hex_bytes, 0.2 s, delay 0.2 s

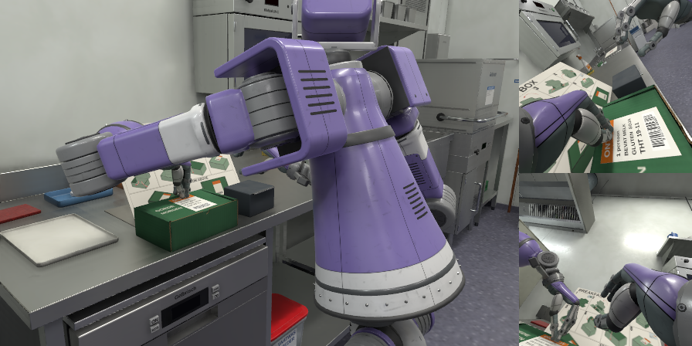R -48 260 1097, -92 37 16, -31 -90 29, 33, tips 15 23 125, 21 71 125, 4 71 125, -13 72 121. L -208 348 1086, 6 98 17, -34 18 -92, 0, tips 15 -43 124, 22 -52 126, 4 -50 125, -13 -51 121. Base. Camera 1344, 0 26 97, 100 -1 0

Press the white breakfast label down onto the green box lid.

8008008008008008008457FF7EC80080080F80080081080080082480096C86F7AE800800800FFF800800800800800800800800800800800800800800800
